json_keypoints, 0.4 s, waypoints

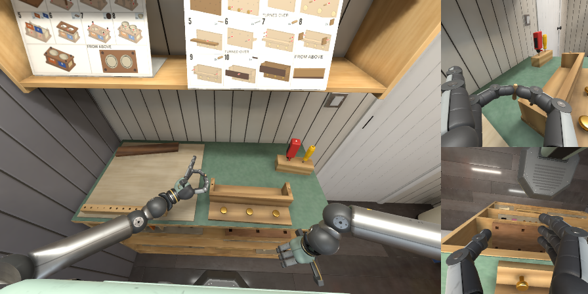R 261 -279 901, -1 0 -100, -20 98 1, 83, tips 0 -51 145, 23 50 147, 0 49 147, -23 50 147. L 530 87 1027, 68 -73 -6, -71 -64 -30, 2, tips 0 12 129, 23 -91 139, 0 -8 130, -23 -92 138. Base. Head 2 47. Camera 133 3 1643, 68 3 -73, 4 -100 0
{"right": {"points": [262.3, -279.8, 1020.6, 271.4, -329.7, 900.3, 251.1, -229.0, 900.9], "thumb": [0.0, -51.0, 145.1], "index": [23.0, 49.7, 146.6], "middle": [0.0, 49.4, 146.7], "ring": [-23.0, 49.8, 146.5]}, "left": {"points": [448.1, 174.4, 1033.3, 522.2, 80.0, 1023.3, 537.6, 93.9, 1029.9], "thumb": [0.0, 11.5, 128.7], "index": [23.0, -91.0, 138.7], "middle": [0.0, -8.0, 130.3], "ring": [-23.0, -91.9, 138.0]}, "base": [0.0, 0.0, 0.000], "head": [0.040, 0.820]}

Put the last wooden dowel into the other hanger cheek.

{"right": {"points": [262.1, -280.1, 1020.6, 271.3, -330.1, 900.3, 250.8, -229.0, 900.9], "thumb": [0.0, -51.4, 145.1], "index": [23.0, 50.0, 146.6], "middle": [0.0, 49.7, 146.7], "ring": [-23.0, 50.1, 146.5]}, "left": {"points": [441.8, 158.5, 1020.2, 524.4, 70.9, 1019.1, 537.7, 85.7, 1020.5], "thumb": [0.0, 9.1, 127.1], "index": [23.0, -91.5, 138.5], "middle": [0.0, -3.2, 127.7], "ring": [-23.0, -92.3, 138.0]}, "head": [0.038, 0.820]}
